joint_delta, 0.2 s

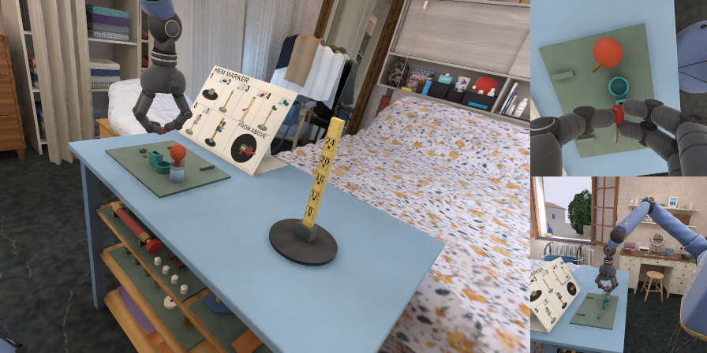R joints 125 2 -117 109 -53 24 11, 624 176 126, 1 5 -100, -99 -11 -2, 6, tips 0 -16 158, 15 14 160, -15 11 160. Torso joints 502. Base. Camera 487 -648 422, 46 78 -43, 89 -43 18

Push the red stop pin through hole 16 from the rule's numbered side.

R512551493523490499558494t500503498i500497498m500498499 B500500500
